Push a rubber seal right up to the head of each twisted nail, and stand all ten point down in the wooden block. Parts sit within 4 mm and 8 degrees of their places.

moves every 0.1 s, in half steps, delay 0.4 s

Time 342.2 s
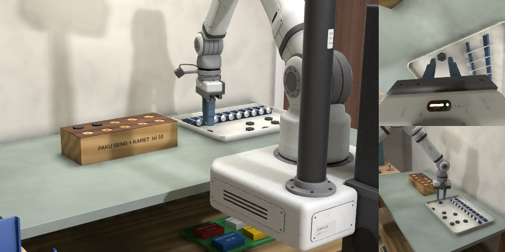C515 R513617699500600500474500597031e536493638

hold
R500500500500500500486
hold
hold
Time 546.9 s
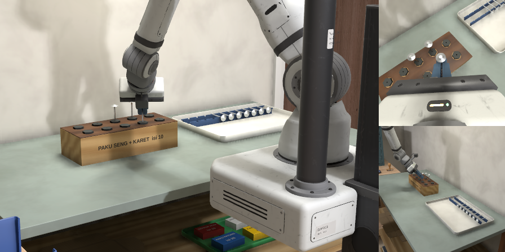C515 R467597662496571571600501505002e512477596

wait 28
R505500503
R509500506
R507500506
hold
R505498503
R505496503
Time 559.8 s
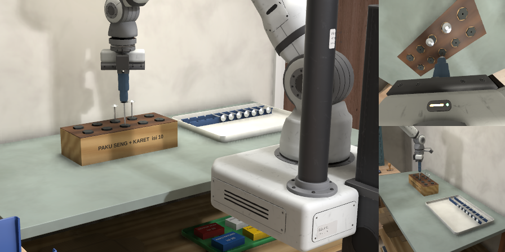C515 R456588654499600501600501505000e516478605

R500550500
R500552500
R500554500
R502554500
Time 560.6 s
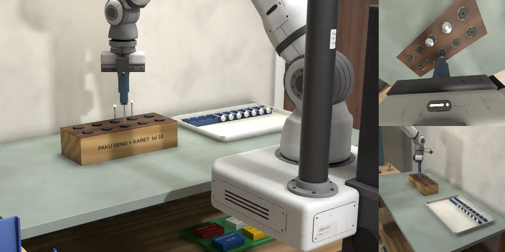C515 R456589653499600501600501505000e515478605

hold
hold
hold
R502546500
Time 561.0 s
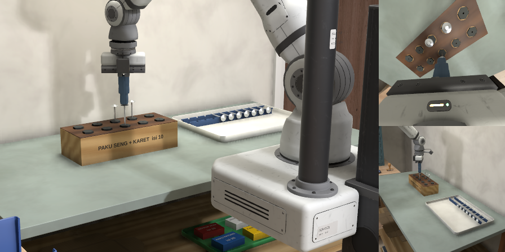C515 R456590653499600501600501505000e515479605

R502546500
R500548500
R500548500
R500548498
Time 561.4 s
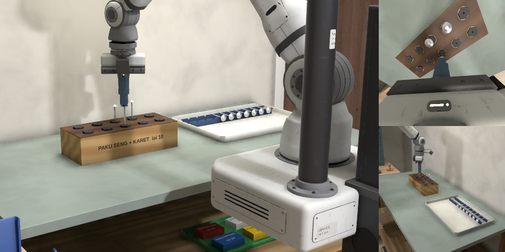C515 R456591653499600501600501505000e515479605

R502548499
R502548500
hold
hold
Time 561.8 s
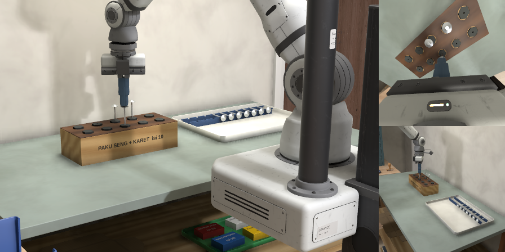C515 R456591653499600501600501505000e515479605

hold
hold
hold
hold
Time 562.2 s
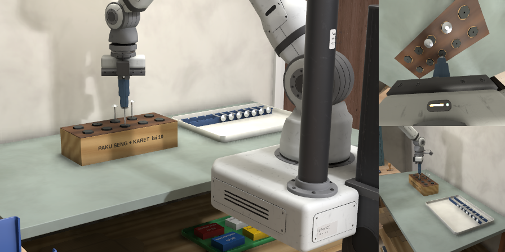C515 R456592653499600501600501505000e515479606

hold
hold
R500520500
R502502500
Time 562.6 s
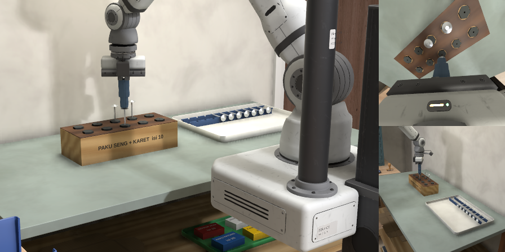C515 R456592653499600501600501505000e514479606

R503480503496510499500
R509462506494522500518
R518464517491532502500
R526480529489536501500
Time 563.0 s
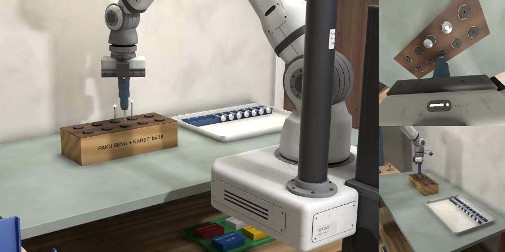C515 R456593653500600500600500505000e515479606

R531494534489536501500
R532500535489536501500
R532500535489536503500
R532500537491536504500
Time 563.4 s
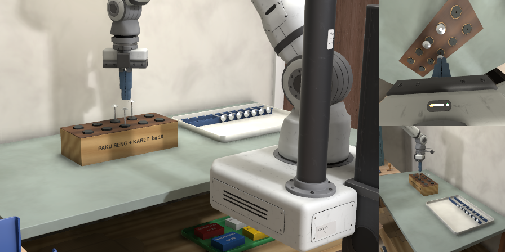C515 R459586656499600495599501487009e519478607

R532500537491536504500
R530500536490536506500
R530500536492536506500
R531500539492536506500
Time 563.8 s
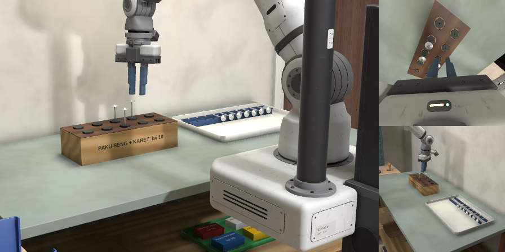C515 R466586664494599487592500461018e522479613

R532500537492534506500
R530502538492534506500
R530502538494536509500
R530502538496536509500
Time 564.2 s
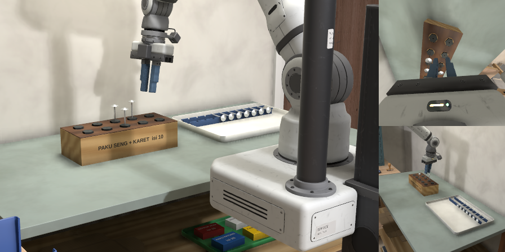C515 R472586672486598483578500437018e527479618

R531504539496536509500
R530506538494536509500
R529506540496536509500
R529506540496536509500
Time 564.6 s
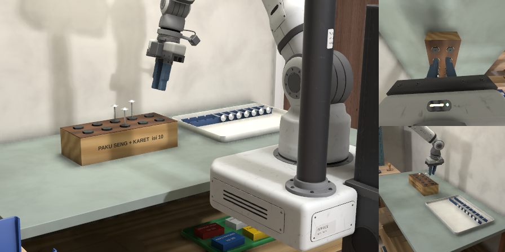C515 R479586680476596483559501419018e533480622

R531508539498536510500
R531512541499536512500
R529512540499536512500
R529512540500536510500
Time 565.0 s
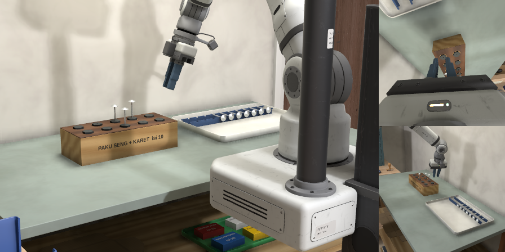C515 R486587689465593487535500406018e538481626

R529514540500536510500
R530514538500536510500
R531512541501536511500
R531512543504536509500
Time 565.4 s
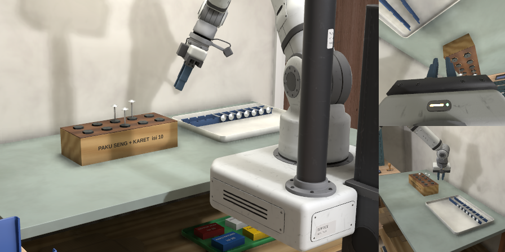C515 R492589698455589497508500400018e543482629

R531514543504536509500
R533514541503536511500
R533512541503536511500
R532512543504536509500
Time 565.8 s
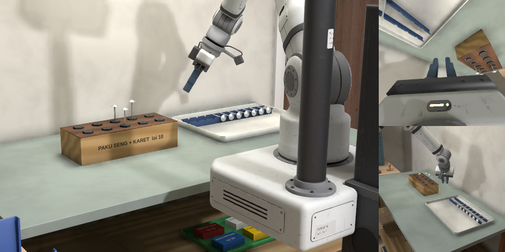C515 R499592707449585510481500402018e547483631

R532514543506536508500
R533514541508536508500
R535512542508536508500
R535512542508536508500
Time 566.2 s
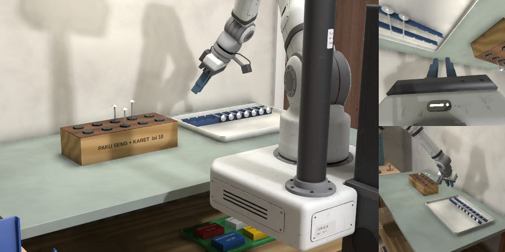C515 R506595716447581526455500411018e550485634

R533518541508536508500
R531526539506534508500
R529538534505526505500
R522548526503518503500
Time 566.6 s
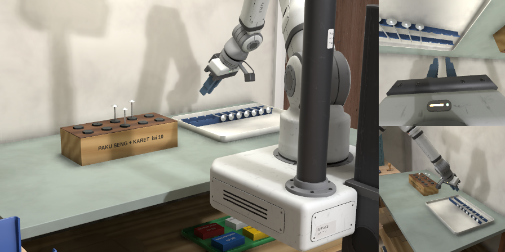C515 R513598725452576544433501426018e552486636

R515548516
R506540508502502500500
R501522502
hold
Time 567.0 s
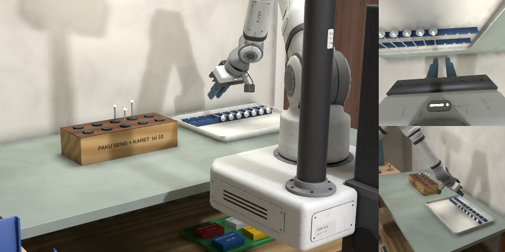C515 R520605733459572557419500442018e552492641

hold
hold
R500500500
R500510500
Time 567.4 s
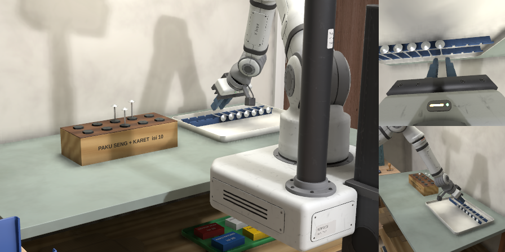C515 R521612735460571558417500444018e552496645

R502526499500502500500
R502532500
R500528500
R500518500
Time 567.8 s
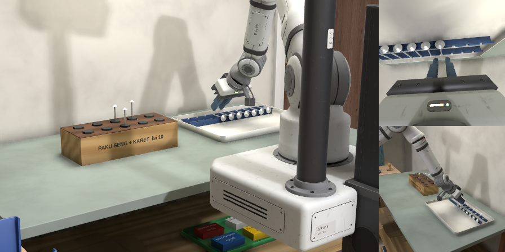C515 R521613735460571558417500444018e552496645

R500510498
R500506500
hold
hold
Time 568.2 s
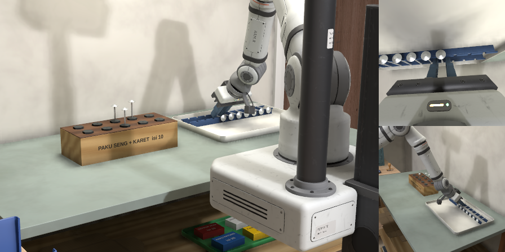C515 R521618735461571558417500444018e552500648

R500500498500500500482
hold
hold
hold
hold
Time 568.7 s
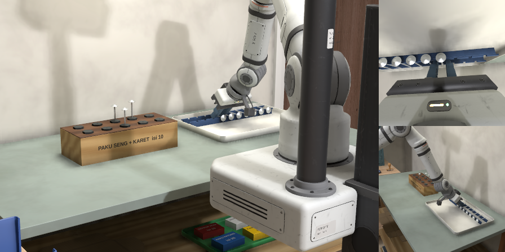C515 R521619735461571558417500444018e551501648

hold
R500484500
R500470500500498500500
R499464498495488495500
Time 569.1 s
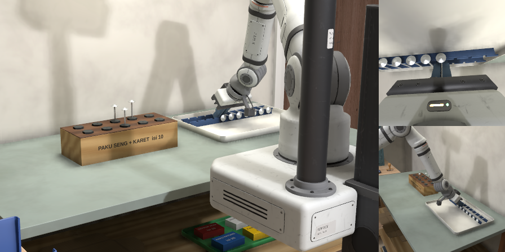C515 R521619734461571558417500444003e551501648

R497464495490478491500
R499464496488472489500
R500464494489470487500
R500462494489470487500
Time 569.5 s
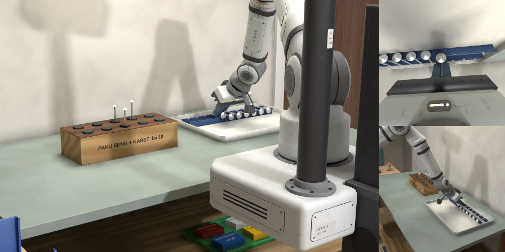C515 R521616734460571557418500443002e552498646

R502460492487470486500
R504460493485470484500
R504460493487468484500
R500460492490468483500
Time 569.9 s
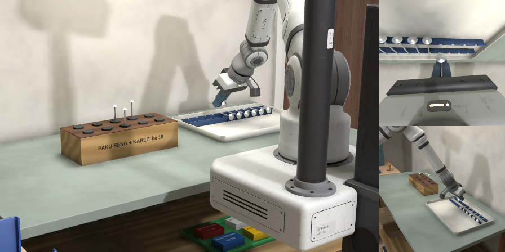C515 R520607733456579543431502427002e554494643

R500458492492468482500
R498458491492468482500
R497460489492468482500
R494462484494468482500
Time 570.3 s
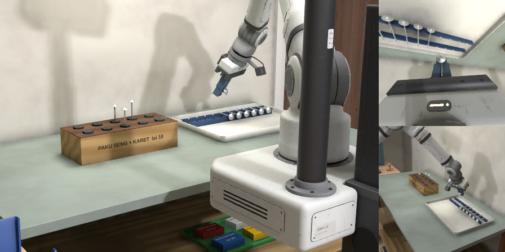C515 R521599732458587525450501414002e554493642

R489464479494470482500
R485466476494470482500
R482472475497468481500
R478480472499468481500
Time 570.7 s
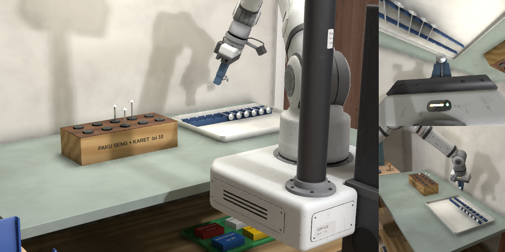C515 R520590730466593511472501404002e552492641

R475486469501468482500
R475490467502468482500
R475494467502470482500
R475496469501470480500
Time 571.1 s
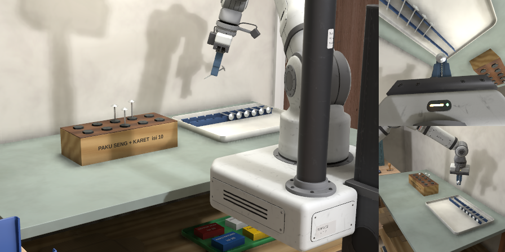C515 R517583725478598502495501400002e547490639

R473500468501468480500
R473502468504468483500
R475500469506470483500
R474498471508470484500
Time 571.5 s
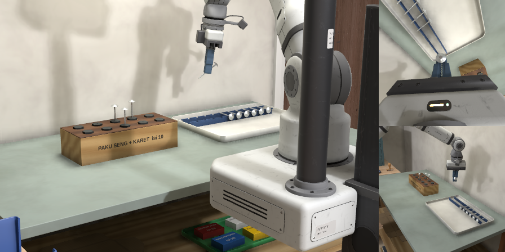C515 R512581718492600500518502402002e541488635

R472498472510468484500
R472500470510468484500
R474498471510468484500
R474498473510470484500
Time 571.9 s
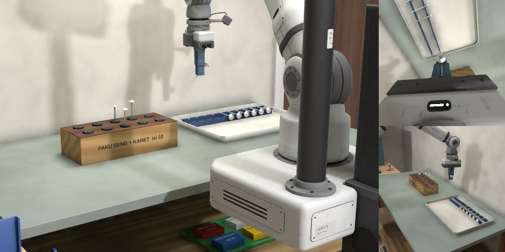C515 R506581711506600503541501409002e535485630

R472498472512470484500
R470498472514468487500
R470498472513468489500
R469496474515470489500
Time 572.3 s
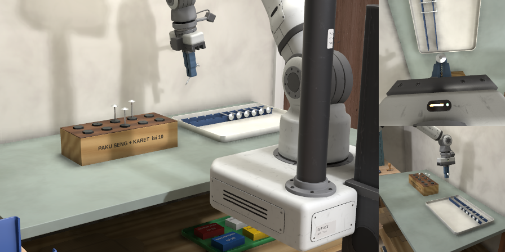C515 R500581705516598514562501421002e530482623

R469498474515470489500
R469498474515468489500
R469498474515468489500
R469496474517470492500
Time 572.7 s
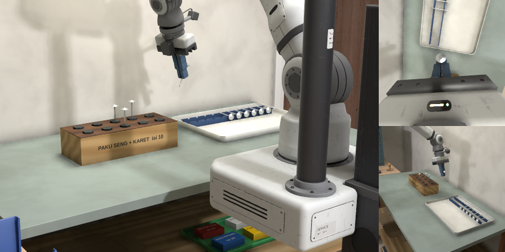C515 R493581699521594528579501438002e527478616

R468496473518470494500
R468498473518468494500
R465496475519468497500
R465496475519470499500
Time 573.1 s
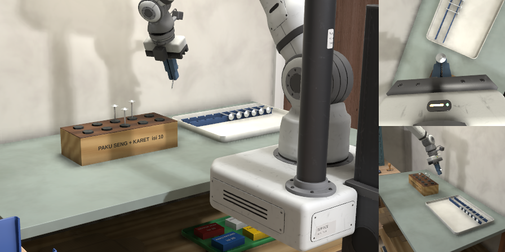C515 R486581693520588543591500458002e525475609

R466496473519470499500
R466500473519470497500
R468508473517470496500
R474528479513478499500
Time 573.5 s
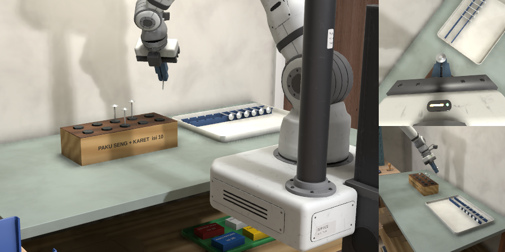C515 R479580688510580559598502481002e524473603

R485556486
R493566494500496500500
R498554500
R500532500500500500500
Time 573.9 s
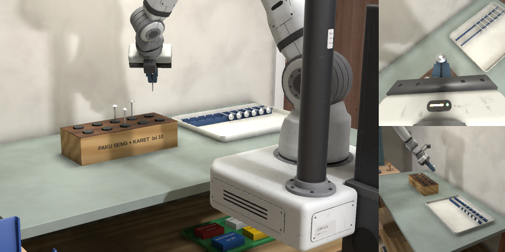C515 R472581682498571570600501503002e522473600

hold
R500502500
hold
hold
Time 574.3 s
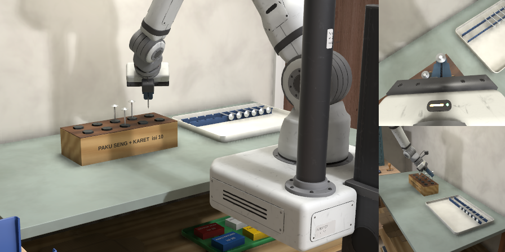C515 R470593681496571571600501505002e516478604

R502502500
R502506500500500498500
R502510500
R500512500
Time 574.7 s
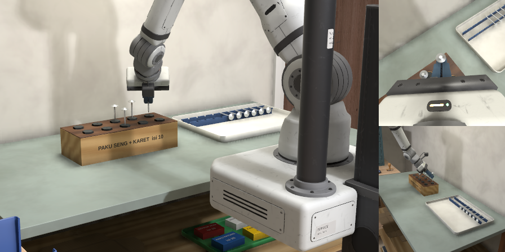C515 R470594681496571571600501505002e516478604

R500514500
R500514500
R500514500
R500514502498500500500
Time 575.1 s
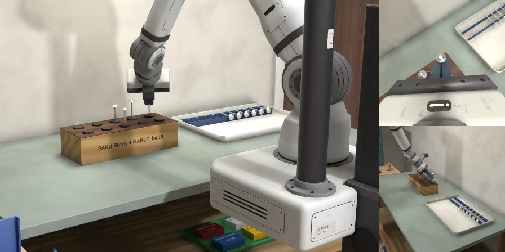C515 R471596681497571571600500505002e515479605

R501516502
hold
hold
hold
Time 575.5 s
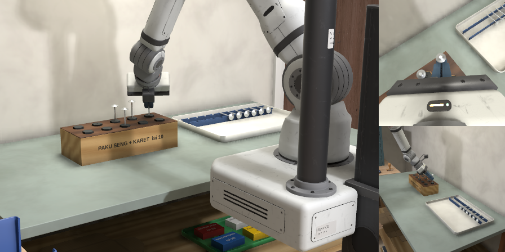C515 R471597681497570571600500505002e514480606

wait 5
R500510500498500500500
R500504498
R500500498
R500498498
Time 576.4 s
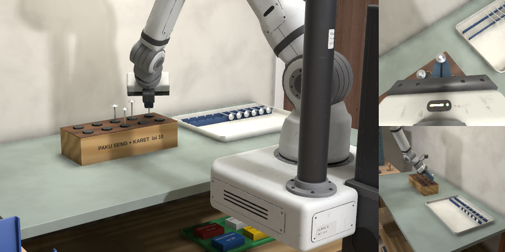C515 R471597681496570571600500505002e514480606

R500498498500500500500
hold
R500500500
hold
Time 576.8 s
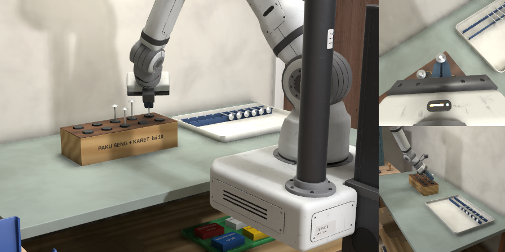C515 R471597681496570571600500505002e514480606

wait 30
R497500497
R491500494
hold
hold
R497498497
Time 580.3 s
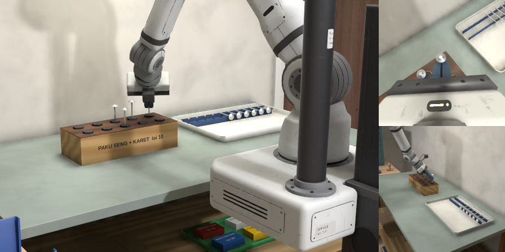C515 R471597681497570571600500505002e514480605

R497496497
R497496497
hold
R502500500
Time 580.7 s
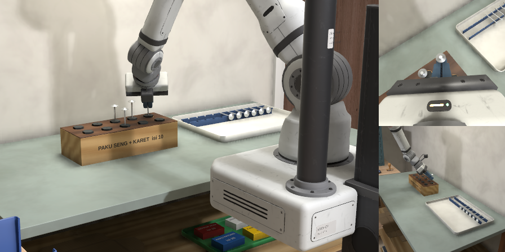C515 R470597680497570572600499505002e513480605

R505500503
R507500504
R505500503
hold
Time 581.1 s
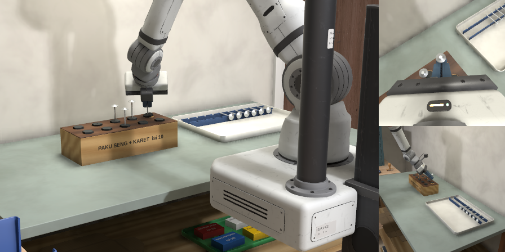C515 R470597680497570571600499505002e514479605

hold
R500488500
R503476497
R512474484
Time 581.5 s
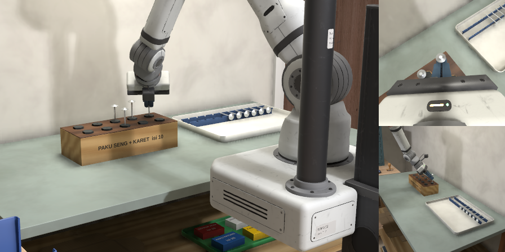C515 R471597681497570571600500505002e514479605

R520480470
R530490456
R535500449
R528510464
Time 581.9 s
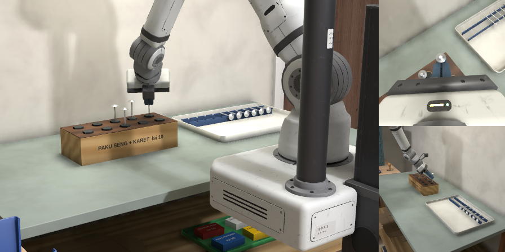C515 R471594680496570571600500505002e517477603

R513516481
R503512495
hold
hold
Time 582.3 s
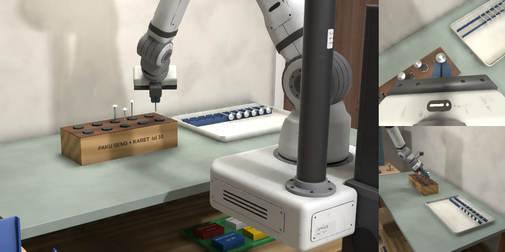C515 R478592671496570571600500505002e520473599

R500500500
hold
hold
R500502502
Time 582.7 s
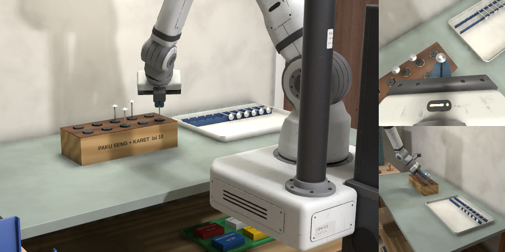C515 R478594670497570571600500505002e519474599

R500504502500500502500
R500510502
R500512500
R500514500
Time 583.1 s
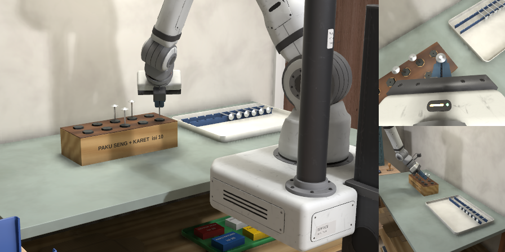C515 R478594670497570571600500505002e519474599

R500512500
R502512500498500500500
R501514502
R500516502496500499500
